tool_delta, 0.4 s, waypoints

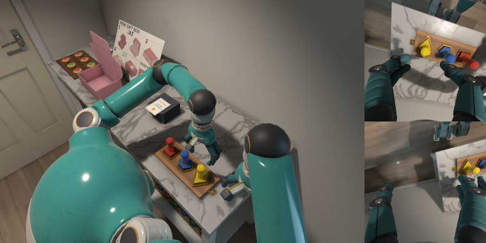R 128 562 254, 0 100 0, -52 0 85, 126, tips 0 -75 146, 12 74 147, -12 74 147. L 29 656 472, -1 100 0, -81 0 58, 60, tips 0 39 145, 12 -38 147, -12 -38 147. Base. Camera 1702, -4 72 69, 100 6 0

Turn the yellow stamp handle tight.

R500500499500500500500i500500500m500500500 L501505473500500500501t500500501i500500500m500500500 B500500500
